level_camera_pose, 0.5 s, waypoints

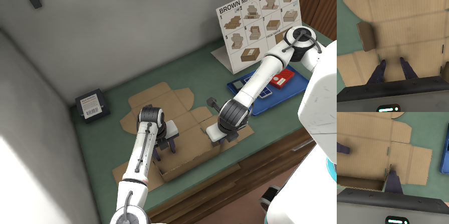R 76 808 415, -9 98 19, 90 0 44, 0. L -136 818 380, 0 100 0, 90 0 44, 53. Base. Camera 833, -12 81 57, 99 15 0
R519702354491598519590500544000 L466705345500600500590500544053 B500500500

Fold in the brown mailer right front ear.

R506703347491598519590500544000 L466710345500600500590500544054
